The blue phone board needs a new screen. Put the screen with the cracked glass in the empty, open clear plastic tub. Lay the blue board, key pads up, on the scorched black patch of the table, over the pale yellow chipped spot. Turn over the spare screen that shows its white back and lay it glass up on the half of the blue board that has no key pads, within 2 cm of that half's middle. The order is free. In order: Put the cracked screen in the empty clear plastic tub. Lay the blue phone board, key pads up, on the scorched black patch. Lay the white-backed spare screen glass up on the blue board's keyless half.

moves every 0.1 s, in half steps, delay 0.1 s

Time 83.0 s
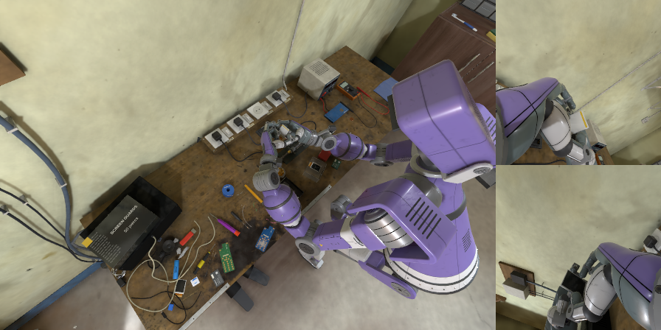C564 R546676371426464442437504578017t517524607i517568608m506544564r490542557e667712372 L548673374575506566566500425029t515483607i516423608m506457573r490460565e575712281

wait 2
L483500485
R502502502 L464498467
R518510509502500500500 L448496454496498503500
R531518513506498497500 L438492445493494507500
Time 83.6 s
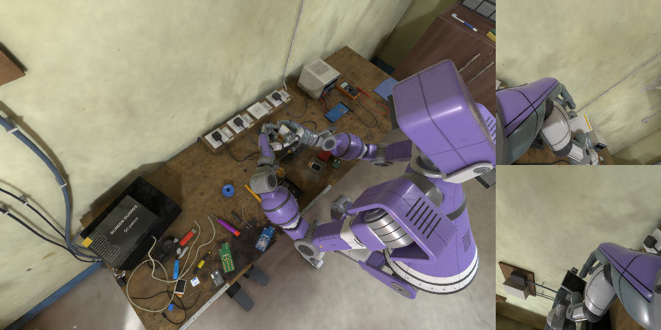C564 R546676371426464442437504578018t517524607i517568608m506545563r490543556e668712372 L545673370575506566566500425029t515483607i516423608m506456574r490459566e573711279

R523522494517494493500 L428488433487488516500
R509522468531490489500 L417484418482482523500e453468447
R495522444538486484500 L412480411478480528500e452462443
R491520435542486483500 L410480410475478531500e451456439
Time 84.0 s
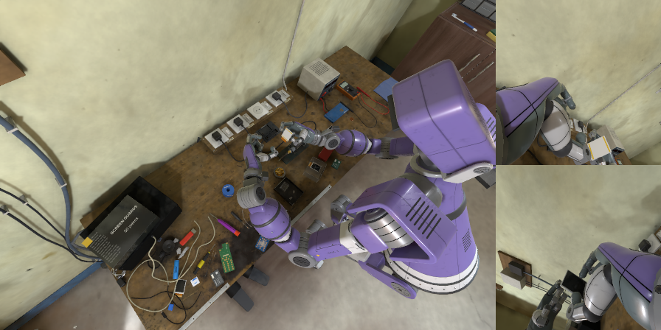C564 R550681369427476436434498575018t517524607i517568608m506545563r490543556e673709380 L529671356567520571573501431029t515483607i516423608m506456574r490459566e564706269

R488520429546484482500 L408480408473476531500e453450439
R486522425547484480500 L408478408473476531500e460450444
R486522425547484480500t501505499i501495499 L408480410473476531500
R488522425548484482500i500497500 L410482412475476531500
